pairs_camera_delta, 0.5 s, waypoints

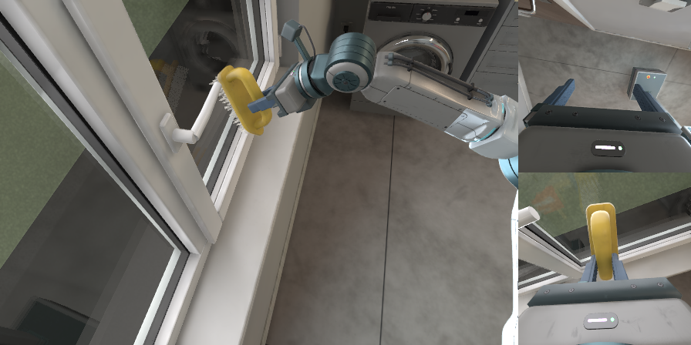R 0 -143 646, -68 12 72, 47 -69 56, 25. L -231 1059 -79, 10 56 83, 18 -83 53, 110. Camera 1788, -10 -55 -83

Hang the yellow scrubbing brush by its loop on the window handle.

R: position x=-28 y=-22 z=-50 rotation rx=+9.1 ry=-12.0 rz=-7.1 grip=-25 | L: position x=+0 y=+0 z=+0 rotation rx=+0.0 ry=-0.1 rz=+0.0
